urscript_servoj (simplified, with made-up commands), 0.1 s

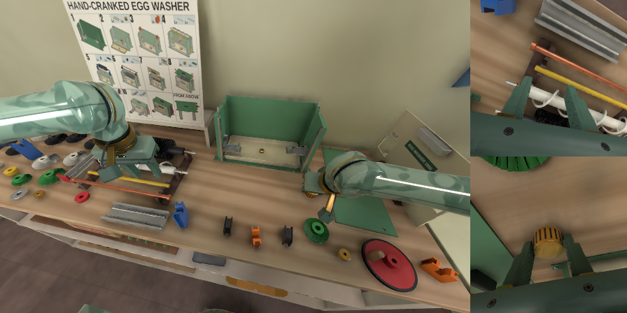R joints 96 46 -98 121 80 -92 109, 521 -177 22, 42 0 -91, 1 100 0, 41. L joints 116 72 -96 134 124 -109 109, 418 300 124, 14 4 -99, -23 97 0, 46. Torso joints 219. Base. Head 11 45. Camera 200 15 454, 69 13 -71, 19 -98 0
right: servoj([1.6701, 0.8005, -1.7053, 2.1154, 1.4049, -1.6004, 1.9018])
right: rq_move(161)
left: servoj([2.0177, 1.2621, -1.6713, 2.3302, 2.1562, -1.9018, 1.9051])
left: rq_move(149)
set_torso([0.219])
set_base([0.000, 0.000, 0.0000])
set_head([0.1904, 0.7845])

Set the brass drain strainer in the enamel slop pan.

right: servoj([1.6705, 0.8011, -1.7053, 2.1168, 1.4058, -1.6012, 1.9026])
right: rq_move(231)
set_base([0.000, 0.000, -0.0002])
